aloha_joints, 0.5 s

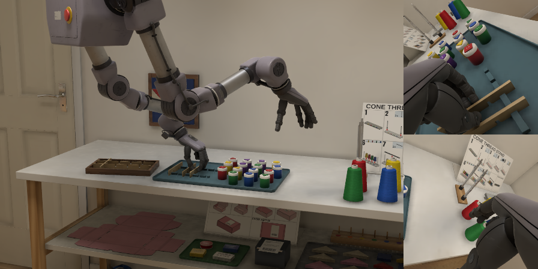R joints 18 -1 95 -1 -76 0, 575 -267 262, 0 0 -100, 100 0 0, 96, tips 15 -12 123, 26 105 124, 5 106 125, -16 106 122, -40 102 103. L joints 21 5 52 47 -56 -77, 517 206 24, 5 -7 -100, -58 81 -8, 13, tips 15 -33 124, 22 -61 125, 5 -61 125, -11 -40 66, -27 -38 59. Torso joints 738. Base. Camera -706 -1612 610, 56 81 -20, 82 -57 0
[0.359, 0.081, 0.911, 0.827, -0.972, -1.336, 0.13, 0.015, -0.033, 0.124, 0.022, -0.061, 0.125, 0.005, -0.061, 0.125, -0.011, -0.040, 0.066, -0.027, -0.038, 0.059, 0.315, -0.009, 1.662, -0.009, -1.332, -0.001, 1.00, 0.015, -0.012, 0.123, 0.026, 0.105, 0.124, 0.005, 0.106, 0.125, -0.016, 0.106, 0.122, -0.040, 0.102, 0.103, 0.738, 0.000, 0.000, 0.000]

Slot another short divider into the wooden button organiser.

[0.362, 0.081, 0.904, 0.828, -0.969, -1.340, 0.04, 0.015, -0.037, 0.124, 0.022, -0.056, 0.125, 0.005, -0.057, 0.125, -0.011, -0.040, 0.065, -0.027, -0.037, 0.059, 0.315, -0.009, 1.662, -0.009, -1.332, -0.001, 1.00, 0.015, -0.012, 0.123, 0.026, 0.105, 0.124, 0.005, 0.106, 0.125, -0.016, 0.106, 0.122, -0.040, 0.102, 0.103, 0.738, 0.000, 0.000, 0.000]
